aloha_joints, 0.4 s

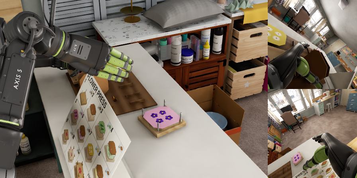R joints 80 71 -29 129 84 -90 108, 411 -239 479, 38 68 -63, 82 -56 -11, 96, tips 15 -12 123, 21 106 124, 4 106 125, -13 107 122, -28 104 102. L joints -21 39 21 83 136 -63 -14, 372 365 100, 18 -98 -7, -98 -19 1, 96, tips 15 33 110, 21 -126 110, 4 -127 112, -13 -127 108, -30 -122 87. Torso joints 449. Base. Camera 357 -999 870, 13 83 -54, 98 -17 -4
[-0.359, 0.682, 0.359, 1.453, 2.375, -1.096, -0.240, 1.00, 0.015, 0.033, 0.110, 0.021, -0.126, 0.110, 0.004, -0.127, 0.112, -0.013, -0.127, 0.108, -0.030, -0.122, 0.087, 1.392, 1.248, -0.505, 2.249, 1.458, -1.567, 1.878, 1.00, 0.015, -0.012, 0.123, 0.021, 0.106, 0.124, 0.004, 0.106, 0.125, -0.013, 0.107, 0.122, -0.028, 0.104, 0.102, 0.449, 0.000, 0.000, 0.000]

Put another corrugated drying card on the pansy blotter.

[-0.367, 0.640, 0.324, 1.544, 2.329, -1.014, -0.217, 1.00, 0.015, 0.032, 0.110, 0.021, -0.126, 0.110, 0.004, -0.127, 0.112, -0.013, -0.127, 0.108, -0.030, -0.123, 0.087, 1.392, 1.247, -0.505, 2.249, 1.457, -1.567, 1.878, 1.00, 0.015, -0.012, 0.123, 0.021, 0.106, 0.124, 0.004, 0.106, 0.125, -0.013, 0.107, 0.122, -0.028, 0.104, 0.102, 0.449, 0.000, 0.000, 0.000]
